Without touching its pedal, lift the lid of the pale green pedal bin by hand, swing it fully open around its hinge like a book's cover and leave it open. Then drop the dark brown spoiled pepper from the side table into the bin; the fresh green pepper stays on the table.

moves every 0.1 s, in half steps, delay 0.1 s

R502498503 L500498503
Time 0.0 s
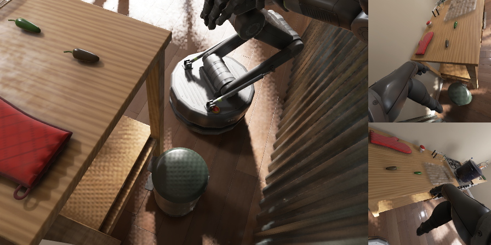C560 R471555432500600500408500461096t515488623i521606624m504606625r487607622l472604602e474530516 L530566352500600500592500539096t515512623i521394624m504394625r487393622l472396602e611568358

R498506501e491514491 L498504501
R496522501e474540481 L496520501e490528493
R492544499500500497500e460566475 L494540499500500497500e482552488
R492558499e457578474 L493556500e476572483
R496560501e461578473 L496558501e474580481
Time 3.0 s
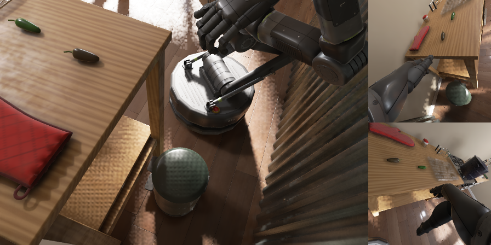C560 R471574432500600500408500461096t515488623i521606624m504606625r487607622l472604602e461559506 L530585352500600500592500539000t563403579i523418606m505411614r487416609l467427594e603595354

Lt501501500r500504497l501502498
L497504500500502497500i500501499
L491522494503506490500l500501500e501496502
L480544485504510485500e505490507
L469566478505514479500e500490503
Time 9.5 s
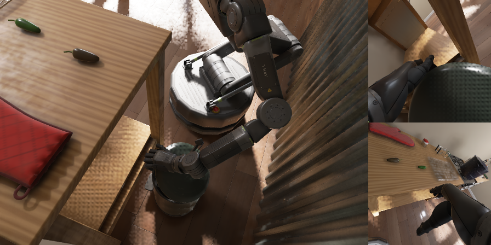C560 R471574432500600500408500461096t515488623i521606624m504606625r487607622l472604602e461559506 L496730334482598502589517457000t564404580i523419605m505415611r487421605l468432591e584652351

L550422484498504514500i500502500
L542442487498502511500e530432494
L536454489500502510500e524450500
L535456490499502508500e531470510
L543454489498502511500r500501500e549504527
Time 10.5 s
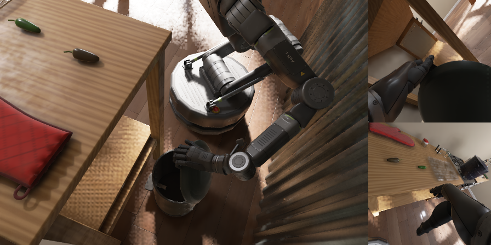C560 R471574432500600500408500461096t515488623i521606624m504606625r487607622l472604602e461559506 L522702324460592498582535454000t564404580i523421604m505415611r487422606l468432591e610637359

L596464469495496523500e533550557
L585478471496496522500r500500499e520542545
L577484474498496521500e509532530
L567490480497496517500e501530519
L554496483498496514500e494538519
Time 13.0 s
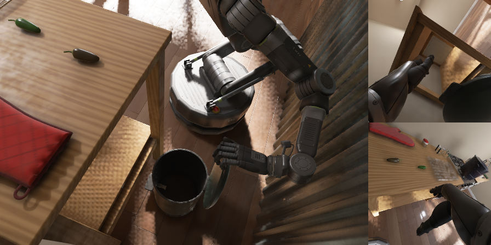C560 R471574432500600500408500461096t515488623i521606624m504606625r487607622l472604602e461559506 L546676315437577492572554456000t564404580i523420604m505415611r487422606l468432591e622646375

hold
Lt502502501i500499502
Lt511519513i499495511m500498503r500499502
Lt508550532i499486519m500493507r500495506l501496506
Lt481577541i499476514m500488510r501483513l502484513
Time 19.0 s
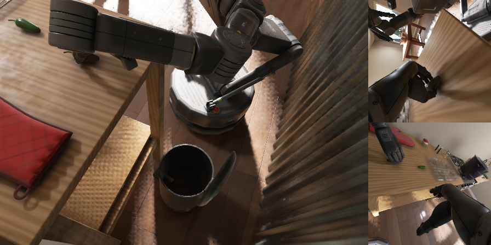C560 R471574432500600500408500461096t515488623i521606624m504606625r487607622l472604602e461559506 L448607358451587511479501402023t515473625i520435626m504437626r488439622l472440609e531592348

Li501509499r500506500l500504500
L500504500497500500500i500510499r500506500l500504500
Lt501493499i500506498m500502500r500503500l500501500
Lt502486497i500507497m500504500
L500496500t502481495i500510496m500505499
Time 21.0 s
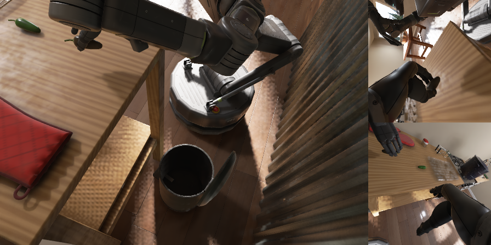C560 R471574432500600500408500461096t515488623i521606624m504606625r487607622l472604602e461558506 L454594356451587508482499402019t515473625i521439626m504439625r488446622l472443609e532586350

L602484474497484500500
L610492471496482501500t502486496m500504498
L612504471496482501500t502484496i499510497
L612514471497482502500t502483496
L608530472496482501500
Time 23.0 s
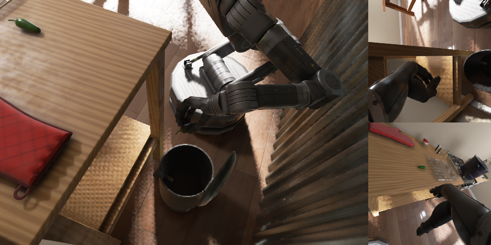C560 R471574432500600500408500461096t515488623i521606624m504606625r487607622l472604602e461559506 L517665341459582460547481414018t516472625i521438626m504439625r488446622l472443609e615634362

L504614512493478500500e520508525
L504616512492478499500e513504515
L503616510492476499500
L500618510492476499500
L501616509490476500500
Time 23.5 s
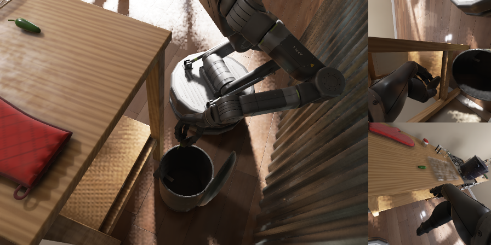C560 R471574432500600500408500461096t515488623i521606624m504606625r487607622l472604602e461559506 L518698343471579446565475428018t516472625i521438626m504439625r488446622l472443609e619636367

L506616508490476500500e486550508
L507616507492476499500e487580526
L505614504492476499500e485604548
L506616501492476499500e482614564
L504614499492476499500e475612575
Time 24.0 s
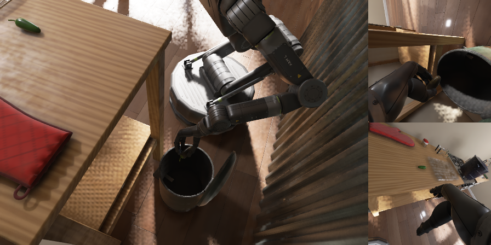C560 R471574432500600500408500461096t515488623i521606624m504606625r487607622l472604602e461559506 L520725344483575436577469443018t516472625i521438626m504439625r488446622l472443609e617651372

L503604498493478497500e469596571
L502590496493480497500
L500572493493484497500
L500554493494488499500
L498528494
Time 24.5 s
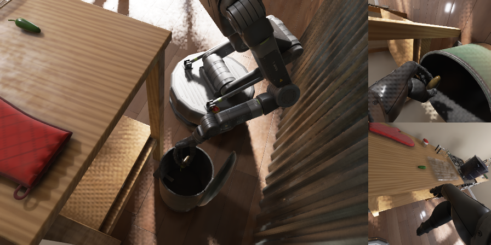C560 R471574432500600500408500461096t515488623i521606624m504606625r487607622l472604602e461559506 L520748343496571430584465459018t516472625i521438626m504439625r488446622l472443609e609673389

Lt499486496i499509497
Lt499489497i499508497m500503499
hold
Lt500488497
Lt500494498i500504499m500502499
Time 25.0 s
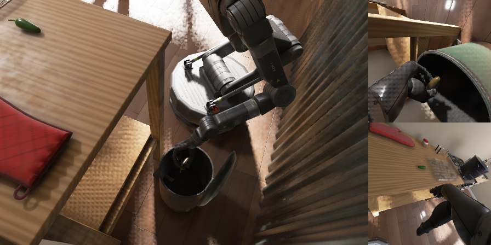C560 R471574432500600500408500461096t515488623i521606624m504606625r487607622l472604602e461559506 L520751342497571429585465461019t515473625i521439626m504439625r488446622l472443609e607676391

L501496502t501500500i500500501m501500500
Lt500501500i500499500m500499500r500499500l500499500
L501494502t500501500i500499500m500498500r500498500l500498500
Lt500501500i500498499m500497500r500497500l500497500
L500494500t500503500i500496500m500496500r500495500l500495500
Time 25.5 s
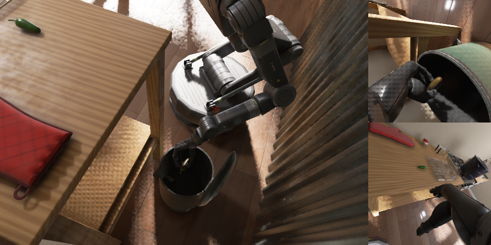C560 R471574432500600500408500461096t515488623i521606624m504606625r487607622l472604602e461559506 L520750343497571429585465461022t515474625i521437626m504437625r488444622l472442609e608676391

L500486500t500507499i500490499m500491500r500485500l500489500
L500472500t500511499i500486499m500487500r500480500l500483501
L503454498t500514500i500484500m500483501r500478500l501480501
L505436494499498498500t500513500i500485500m500485500l500481500
L507422485497494492500t500508500i500491500m500491500r500490499l501489499e511484487
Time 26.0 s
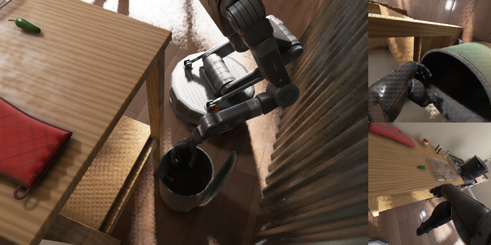C560 R471574432500600500408500461096t515488623i521606624m504606625r487607622l472604602e461559506 L520744342497571429585465461054t515488624i521419626m504419626r488420622l472419610e609674390

L508414477494486485500l500495499
L512414472490478480500r500497500
L516422467487474475500
L518434467486474473500
L520440463486474473500
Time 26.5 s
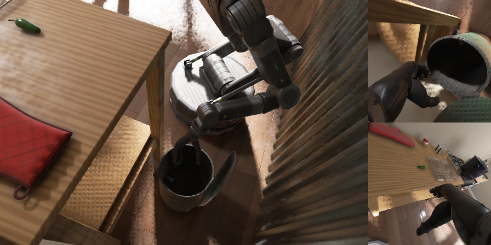C560 R471574432500600500408500461096t515488623i521606624m504606625r487607622l472604602e461559506 L524724335518565426583450476065t515494624i521413625m504414625r488413622l472411609e608673386

L523444464487474475500
L528442463488476477500
L532446465492482481500
L531454471
L523466481
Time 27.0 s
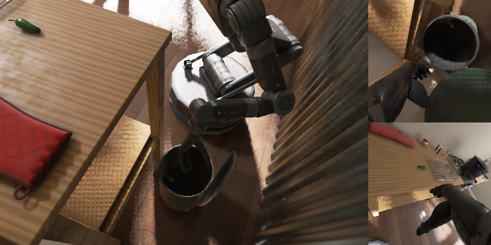C560 R471574432500600500408500461096t515488623i521606624m504606625r487607622l472604602e461559506 L532710326543552426575434497065t515494624i521413625m504414625r488413622l472411609e602673378

L511482492499500498500
hold
hold
hold
L513498493
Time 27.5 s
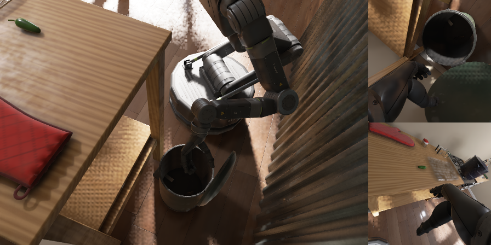C560 R471574432500600500408500461096t515488623i521606624m504606625r487607622l472604602e461559506 L534708324544551426574433497065t515494624i521413625m504414625r488413622l472411609e603670377

L524498485
L527498483
L522498487
L519498489
L517500490
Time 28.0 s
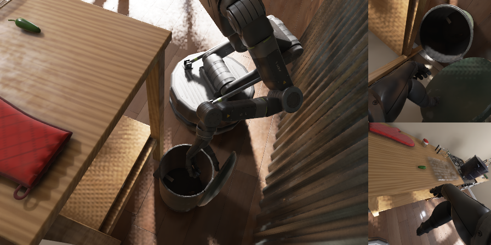C560 R471574432500600500408500461096t515488623i521606624m504606625r487607622l472604602e461559506 L539708321544551426574433497065t515494624i521413625m504414625r488413622l472411609e606668378

L514500492
L513498493
L509498496
L505498497
hold
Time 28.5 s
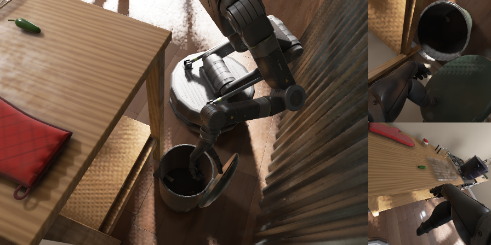C560 R471574432500600500408500461096t515488623i521606624m504606625r487607622l472604602e461559506 L541708319544551426574433497064t515493624i521413625m504414625r488413622l472411609e609667379

L502498499
L492498506
L482496516
L468490530
L460484543e469522495
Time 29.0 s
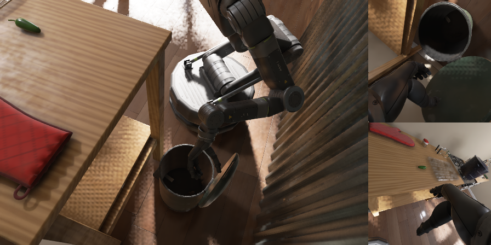C560 R471574432500600500408500461096t515488623i521606624m504606625r487607622l472604602e461559505 L538708321544551426574433497065t515493624i521413625m504414625r488413622l472411609e606668378

L454478553
L453470561
L458462562
L468458555
L479458540500498500500
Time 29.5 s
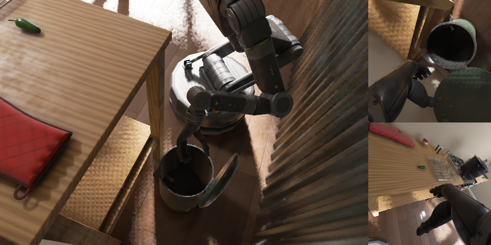C560 R471574432500600500408500461096t515488623i521606624m504606625r487607622l472604602e461559506 L528702334543551426574433497065t515493624i521413625m504414625r488413622l472411609e599673376

L485460528
L493474515
hold
hold
L501498502
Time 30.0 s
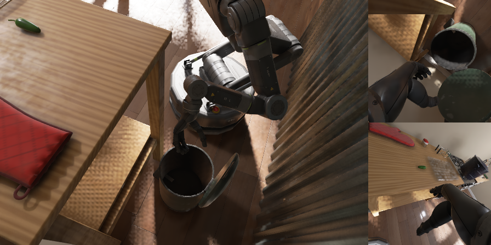C560 R471574432500600500408500461096t515488623i521606624m504606625r487607622l472604602e461559506 L526696339544551426574433497065t515493624i521413625m504414625r488413622l472411609e594674373

hold
hold
hold
hold
hold
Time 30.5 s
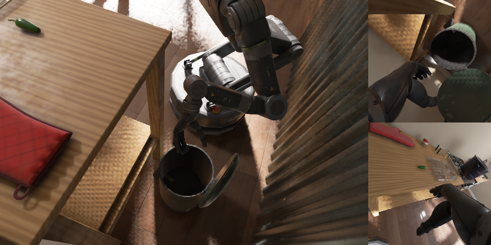C560 R471574432500600500408500461096t515488623i521606624m504606625r487607622l472604602e461559506 L526696339544551426574433498065t515493624i521413625m504414625r488413622l472411609e594674373

hold
hold
hold
hold
hold
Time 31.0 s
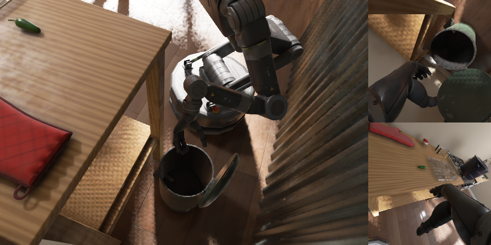C560 R471574432500600500408500461096t515488623i521606624m504606625r487607622l472604602e461559506 L526696339544551426574433498065t515493624i521413625m504414625r488413622l472411609e594674373

hold
hold
hold
hold
hold
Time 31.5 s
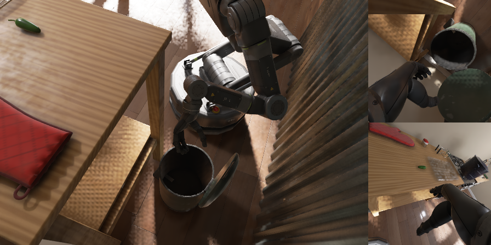C560 R471574432500600500408500461096t515488623i521606624m504606625r487607622l472604602e461559506 L526696339544551426574433498065t515493624i521413625m504414625r488413622l472411609e594674373

done
